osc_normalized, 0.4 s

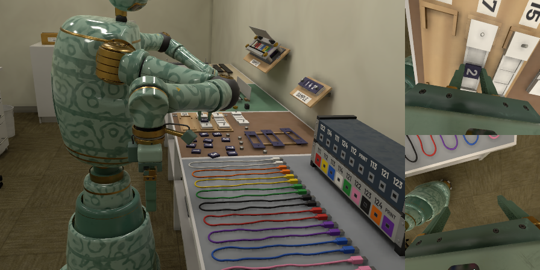R 159 -580 159, 0 0 -100, 0 -100 0, 110. L 425 342 31, -4 5 -100, 100 -1 -4, 35. Base. Camera 154 -1305 557, 15 93 -34, 99 -15 3

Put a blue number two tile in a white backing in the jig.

[0.000, 0.000, 0.000, 0.000, 0.000, 0.000, -1.00, 0.001, 0.002, -0.020, -0.063, -0.060, -0.001, 0.52, 0.000, 0.000, 0.000]
